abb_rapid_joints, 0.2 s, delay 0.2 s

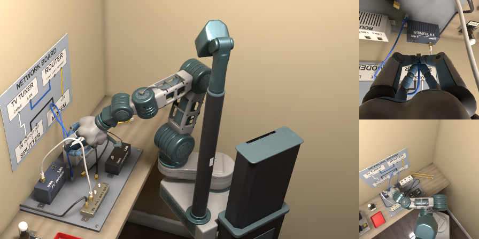R joints -55 -41 -24 131 34 35 -31, 286 474 217, 41 53 -74, -23 85 47, 11, tips 0 -15 158, 16 0 158, 0 14 156, -15 0 156. Torso joints 552. Base. Camera -910 912 1312, 64 -47 -61, -55 -83 7
MoveAbsJ [-54.7,-41.0,-24.3,131.3,34.4,34.6,-30.7], vmax, fine, tool0;
g_MoveTo 10.9;
Set_thumb [0.0,-15.5,157.8];
Set_index [16.1,0.0,157.8];
Set_middle [0.0,14.4,156.1];
Set_ring [-15.3,0.0,156.3];
Set_torso [551.8];
Set_base [0.0,0.0,0.0];

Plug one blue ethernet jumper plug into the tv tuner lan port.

MoveAbsJ [-55.1,-36.5,-11.0,131.0,34.1,24.5,-19.6], vmax, fine, tool0;
g_MoveTo 0.0;
Set_thumb [0.0,-12.9,156.6];
Set_index [15.5,0.0,157.6];
Set_middle [0.0,2.0,149.9];
Set_ring [-1.9,0.0,149.1];
Set_base [-0.1,0.0,0.0];
